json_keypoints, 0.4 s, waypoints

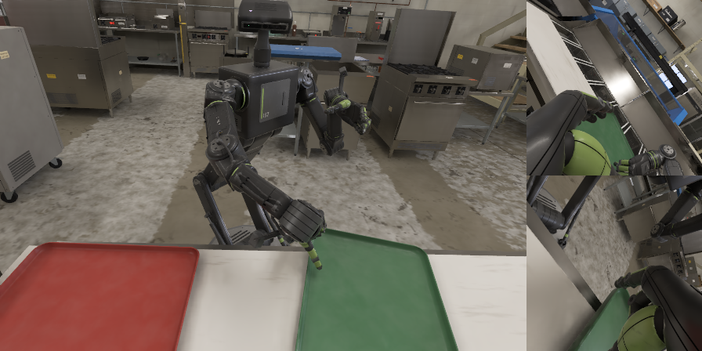R 552 -337 50, 28 36 -89, -74 67 3, 70, tips 15 -12 123, 21 106 124, 6 40 64, -10 37 58, -21 38 55. L 416 -33 284, 21 -98 -2, -98 -21 6, 96, tips 15 12 123, 21 -106 124, 4 -106 125, -13 -107 122, -28 -104 102. Camera 809 -828 578, -57 63 -52, 72 69 5
{"right": {"points": [518.4, -379.5, 157.5, 585.2, -366.8, 48.9, 518.2, -306.8, 52.0], "thumb": [15.3, -12.1, 123.1], "index": [21.0, 106.0, 124.1], "middle": [5.5, 39.9, 64.2], "ring": [-9.9, 37.5, 58.5], "little": [-21.3, 37.5, 54.6]}, "left": {"points": [390.7, 84.7, 286.7, 359.2, -44.8, 287.0, 472.4, -20.4, 280.6], "thumb": [15.0, 11.9, 123.1], "index": [21.1, -105.6, 124.2], "middle": [4.0, -106.2, 125.3], "ring": [-12.6, -106.9, 121.5], "little": [-28.2, -104.4, 102.2]}}

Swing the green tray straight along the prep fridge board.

{"right": {"points": [517.7, -378.6, 152.7, 584.9, -366.0, 44.3, 518.0, -306.0, 47.1], "thumb": [14.9, -12.0, 123.1], "index": [21.1, 105.6, 124.2], "middle": [5.5, 39.7, 64.7], "ring": [-10.1, 37.4, 58.6], "little": [-20.7, 37.6, 54.4]}, "left": {"points": [390.4, 84.3, 286.8, 358.9, -45.2, 287.1, 472.1, -20.8, 280.8]}}
